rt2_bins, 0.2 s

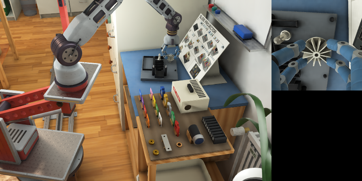R 775 406 72, 1 3 -100, 98 18 1, 35, tips 18 -26 146, 18 25 146, -18 25 146, -18 -26 146. Base. Camera 821 -1081 924, -14 78 -61, 99 17 -1

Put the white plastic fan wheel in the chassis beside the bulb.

0 128 128 124 128 128 128 215 128 128 128 128 128 128 128 128 128 128 128 128 128 128 128
